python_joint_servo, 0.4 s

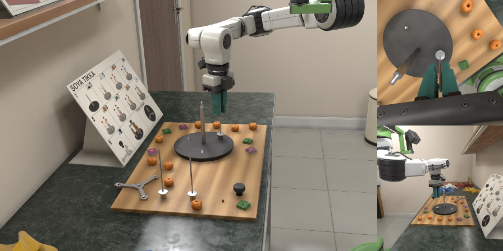R joints 56 77 -94 122 -104 94 102, 673 35 955, 0 -1 -100, -59 -81 0, 13. Torso joints 457. Base. Camera 475 1346 1494, 20 -89 -41, -98 -20 -6
arm.servo_j([0.970, 1.336, -1.645, 2.122, -1.813, 1.637, 1.780])
arm.gripper.move(0.013)
torso.move(0.457)
base.move(0.000, 0.000, 0.000)

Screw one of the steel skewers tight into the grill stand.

arm.servo_j([0.962, 1.417, -1.697, 2.121, -1.768, 1.545, 0.898])
